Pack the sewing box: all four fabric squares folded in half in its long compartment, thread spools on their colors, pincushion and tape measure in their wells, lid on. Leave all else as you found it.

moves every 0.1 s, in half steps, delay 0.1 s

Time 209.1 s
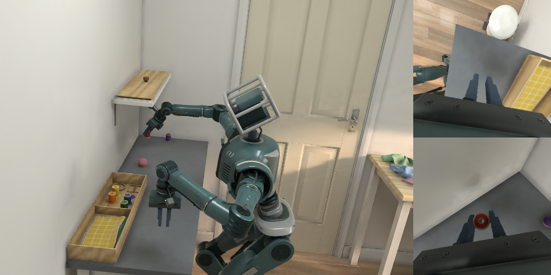C522 R429722800448582524541500591031e533677791 L478716567500600500400500498017e538680527

R487496403500494500500
R486496401500494500500
R486496398498492499500e464478485
R487498396498492499500e459476481
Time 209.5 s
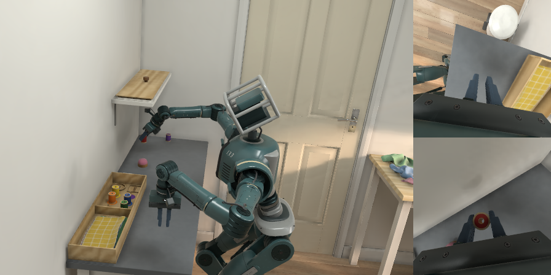C522 R427722778446582521537500593031e527674788 L478716567500600500400500498017e538680527

R487496396500494500500e460474479
R486498395500494500500
R486496395500492500500
R487498393500492500500
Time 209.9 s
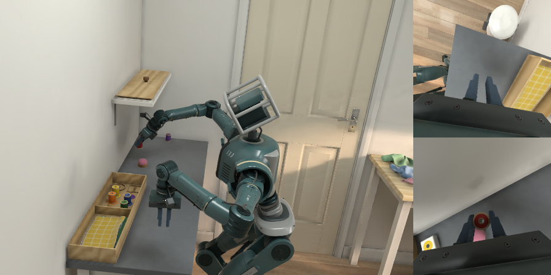C522 R425721755446582519532500595031e517669783 L478716567500600500400500498017e538680527

R485498392500492500500
R486498391500492500500e443476453
R485498389498494499500e442476447
R486498391498494499500e443482443
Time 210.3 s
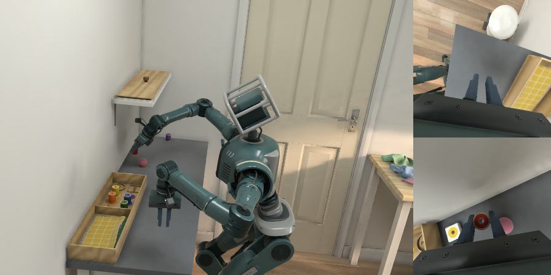C522 R422720731445582516526499596031e505664772 L478716567500600500400500498017e538680527

R486498391500492500500e447486441
R486498391499492502500e448486434
R485498392499492502500
R486500391500492500500
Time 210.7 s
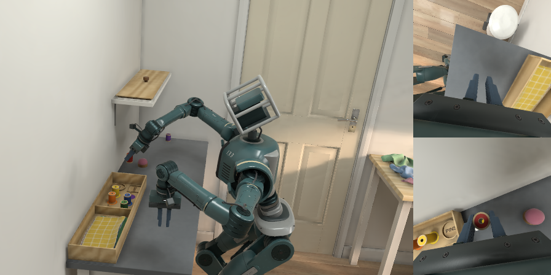C522 R419720707444582512521500598031e493662758 L478716567500600500400500498017e538680527

R487500393500494500500
R488498395500494500500
R488498395500492500500e467496416
R487498393499492502500e472498412
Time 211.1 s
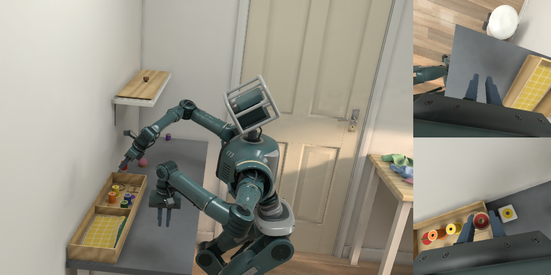C522 R417720683444582510516499599031e485661739 L478716567500600500400500498017e538680527

R487500396499494502500
R489500397500494500500
R488500399500492500500
R488500402499492502500
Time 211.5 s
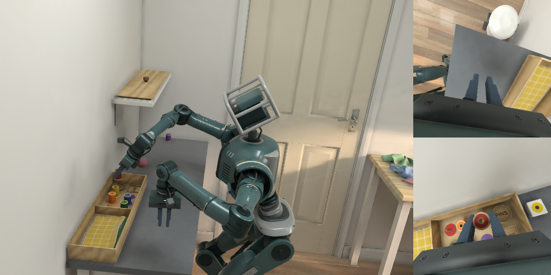C522 R415720660444582507512499599031e481663720 L478716567500600500400500498017e538681527

R488504405499494502500
R489512407499494502500
R490524416500494500500
R493528441
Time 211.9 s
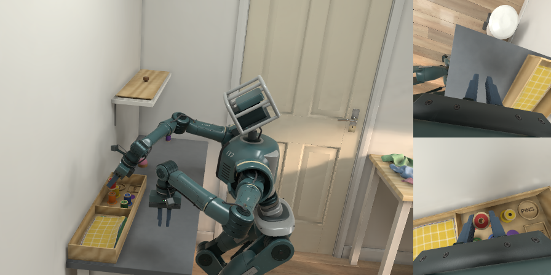C522 R412722640443582504507500600031e481669700 L478716567500600500400500498017e538681527

R494530465499498502500
R497532485
R498530496
R500524500
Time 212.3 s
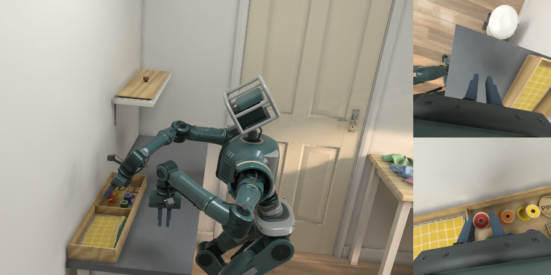C522 R412729633443582503506500600031e481674695 L478716567500600500400500498017e538681527

R500516500
hold
hold
hold
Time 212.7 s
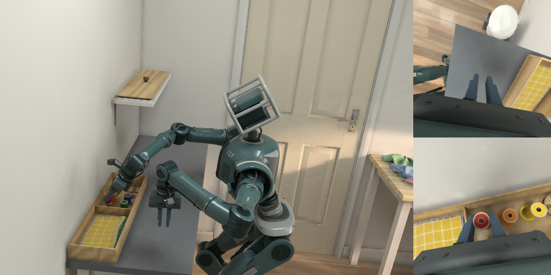C522 R412732633443582503505500600031e481675695 L478716567500600500400500498017e538681527

hold
hold
R500500503
hold
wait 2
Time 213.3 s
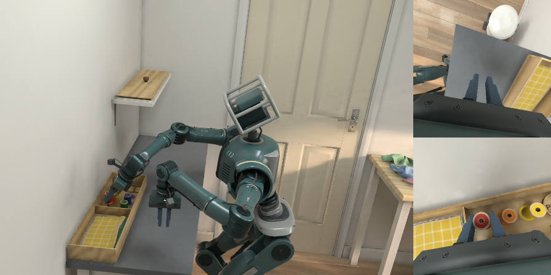C522 R412732633443582503505500600031e481675695 L478716567500600500400500498017e538681527

hold
R500502500
R500506500
R498510499
R498512499
R500512500
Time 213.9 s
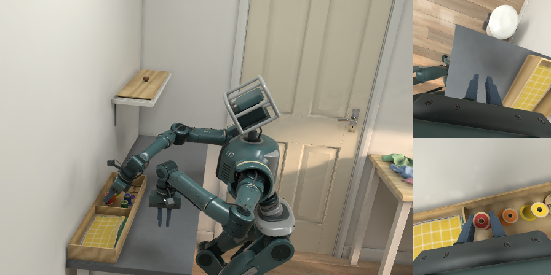C522 R411734633443582503505500600031e481676695 L478716567500600500400500498017e538681527

R500512500
R500512500
R500512500
R500512500
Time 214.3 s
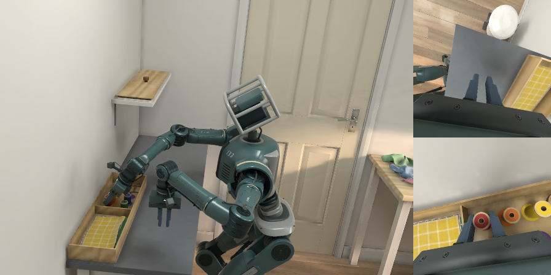C522 R411736633443582503505500600031e481677695 L478716567500600500400500498017e538681527

R500514500
R500514500
R500512500
R500508500
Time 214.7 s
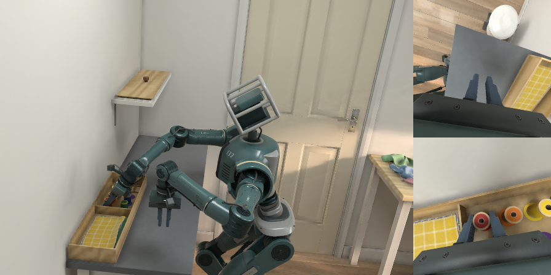C522 R411739633443582503505500600031e481679695 L478716567500600500400500498017e538681527

R500506500
hold
R500502500
hold
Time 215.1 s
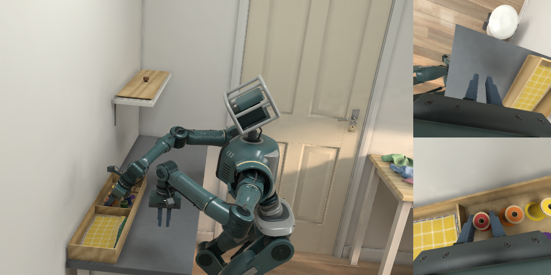C522 R411740633443582503505500600031e481679695 L478716567500600500400500498017e538681527

hold
hold
R500500500502500501511
hold
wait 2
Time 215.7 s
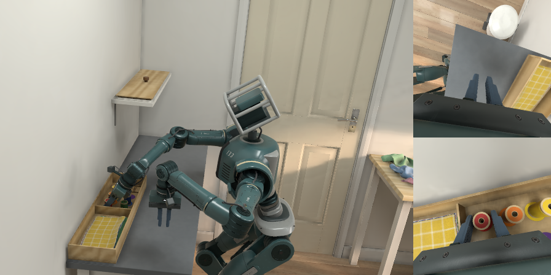C522 R411740633442582503505500600042e481679694 L478716567500600500400500498017e538681527

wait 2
R500494500
R500486500
R500476500
R502466501
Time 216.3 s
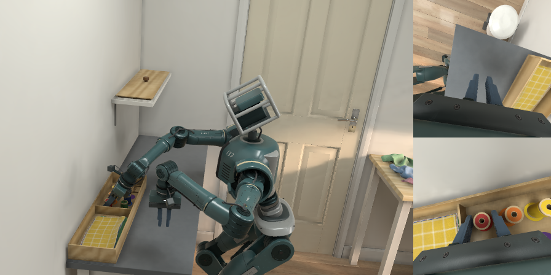C522 R411738633442582503505500600042e481678695 L478716567500600500400500498017e538681527

R502458504
R503454510
R507452536498506499500
R513452561498510499500e496452558
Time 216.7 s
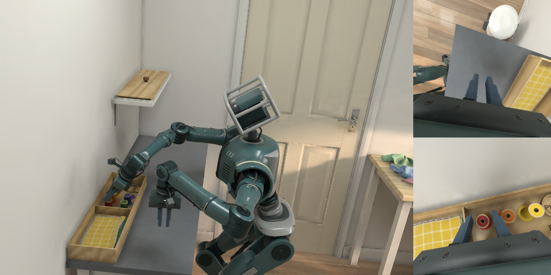C522 R412729635442582504506500600042e481672699 L478716567500600500400500498017e538681527

R517466579500512500500
R521486587501512498500
R523496594501514498500
R525496598500516500500
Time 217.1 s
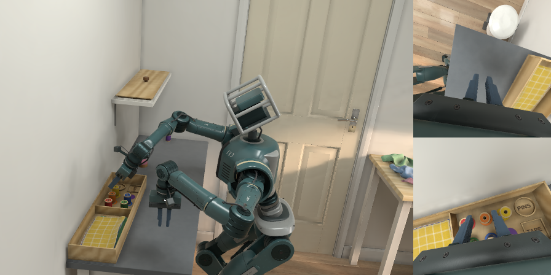C522 R416723653443582509515500599042e480664716 L478716567500600500400500498017e538680527

R527496602500516500500
R527496605501516498500
R527496605501516498500
R529498609501518498500e530484582
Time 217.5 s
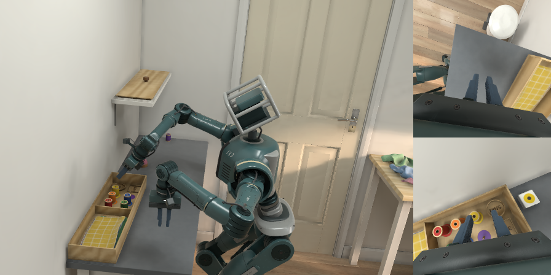C522 R421721675444582515526500596042e484660736 L478716567500600500400500498017e538680527

R529498609500518500500e534486580
R529498612500518500500e538492581
R529500612501518498500
R529500612501518498503
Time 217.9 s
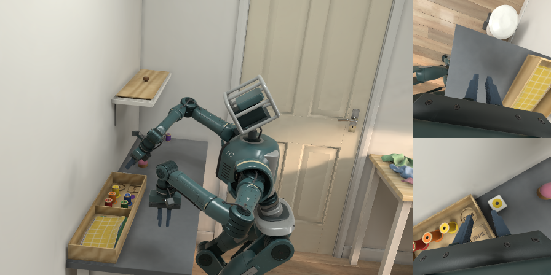C522 R427721699447582522539500592042e492659754 L478716567500600500400500498017e538680527

R528498608500518500500
R528500608500518500500
R528500611501518498500e558508566
R528500611501516498500e562510561
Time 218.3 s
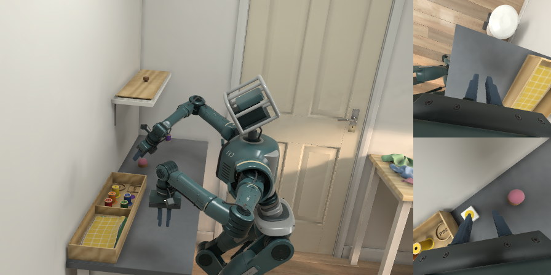C522 R433721723450582529551500586045e504661770 L478716567500600500400500498017e538680527

R527500605500516500500e561516555
R526500607501518498503
R524500605501518498500
R523502607500518500500
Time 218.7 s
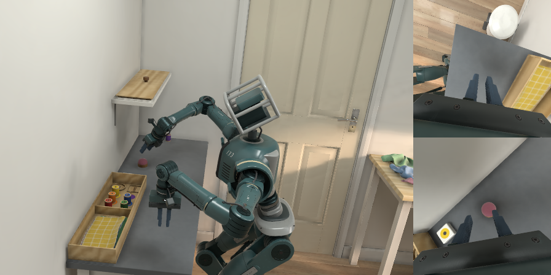C522 R439721747455582535561500579048e517666782 L478716567500600500400500498017e538680527

R525500608500520500500
R525502608500522500500
R523502607503520500500
R523502607503520500503
